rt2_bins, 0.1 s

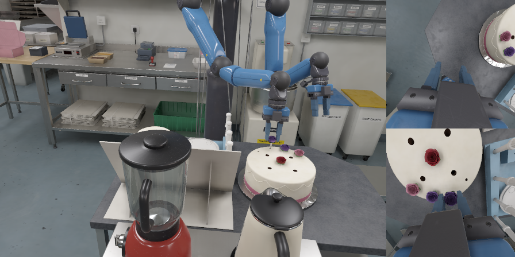R 599 95 159, 17 -4 -98, -20 -98 0, 31. L 477 341 211, 35 8 -93, 22 -98 0, 46. Base. Camera 1598 -309 696, -89 8 -44, 7 100 3

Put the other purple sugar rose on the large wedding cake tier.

0 128 128 125 128 128 128 200 128 128 128 128 128 128 129 128 128 128
